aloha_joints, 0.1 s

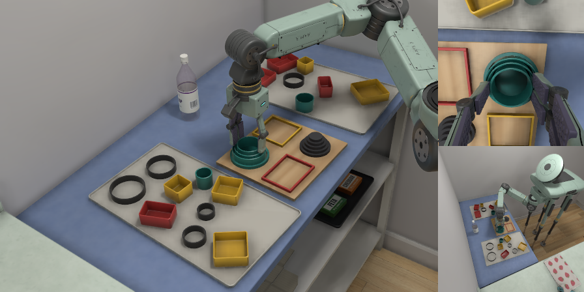R joints 48 108 -81 114 -70 90 -21, 647 87 61, 0 0 -100, 100 -3 0, 60. Torso joints 549. Base. Camera 49 944 883, 49 -61 -62, -81 -59 -6
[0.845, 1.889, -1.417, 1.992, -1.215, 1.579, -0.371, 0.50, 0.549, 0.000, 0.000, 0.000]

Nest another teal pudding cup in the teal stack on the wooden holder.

[0.845, 1.889, -1.416, 1.992, -1.214, 1.579, -0.372, 0.58, 0.549, 0.000, 0.000, 0.000]
